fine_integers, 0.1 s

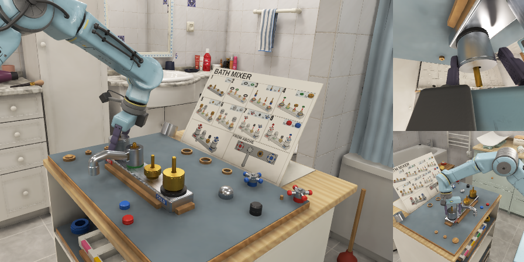R 587 202 887, -22 26 -94, -77 -64 0, 66. Base. Camera 188 -541 1179, 64 70 -30, 75 -66 4
58708,20155,88736,-26728,12589,4692,6600,0,0,0

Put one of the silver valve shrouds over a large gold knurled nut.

58793,20208,89336,-26729,12585,4691,6600,7,0,1
